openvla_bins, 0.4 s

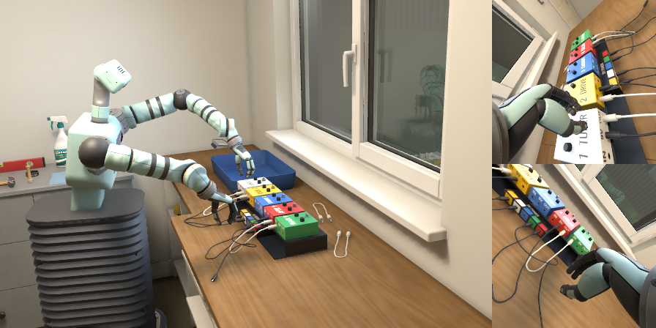R -68 182 1702, 5 96 29, 95 -14 29, 20, tips 13 23 104, 20 56 105, 6 56 105. L -5 39 2140, 5 96 29, -77 -15 62, 20, tips 13 -23 105, 20 -56 105, 5 -56 105. Base. Camera 804, -5 -96 -29

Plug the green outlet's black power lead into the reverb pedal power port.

120 140 85 133 214 155 64 128 128 128 128 128 128 128 128 128 128 128 128 128 128 128 62 128 128 128 128 128 128 128 128 128 128 128 128
